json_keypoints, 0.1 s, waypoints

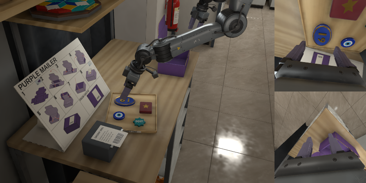R 321 -129 160, 21 2 -98, -83 54 -16, 50. L 465 494 72, 37 11 -92, -28 96 0, 89. Base. Camera 16 1374 771, 33 -74 -58, -91 -41 1
{"right": {"points": [296.4, -131.9, 277.5, 350.2, -148.2, 165.8, 292.1, -110.1, 154.4]}, "left": {"points": [420.0, 481.2, 182.2, 449.4, 546.3, 71.5, 480.3, 441.9, 71.8]}, "base": [0.0, 0.0, 0.000]}

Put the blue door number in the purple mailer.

{"right": {"points": [296.0, -132.2, 277.2, 350.2, -148.6, 165.6, 292.4, -110.0, 154.2]}, "left": {"points": [419.5, 482.2, 146.2, 449.4, 547.2, 35.6, 479.6, 442.6, 35.8]}, "base": [0.1, -0.1, 0.000]}
